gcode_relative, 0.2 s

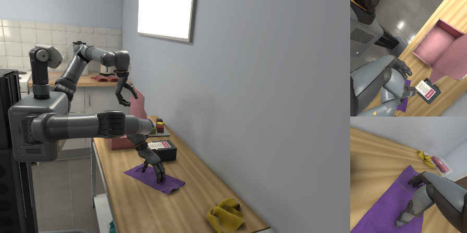R 543 -80 815, 2 -1 -100, 74 -68 2, 96, tips 17 -11 122, 29 104 124, 6 107 124, -18 105 121. L 438 154 1122, 69 1 -73, 73 -1 69, 34, tips 17 -21 124, 26 -71 125, 6 -72 125, -15 -72 121. Base. Camera 395 -1136 1478, 20 93 -32, 98 -19 9

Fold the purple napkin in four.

T1 G91 G1 X-16.4 Y5.9 Z-0.1 A-0.1 B-0.6 C6.0 S95.9
T2 G91 G1 X0.0 Y0.0 Z0.0 A0.0 B0.0 C0.0 S34.0
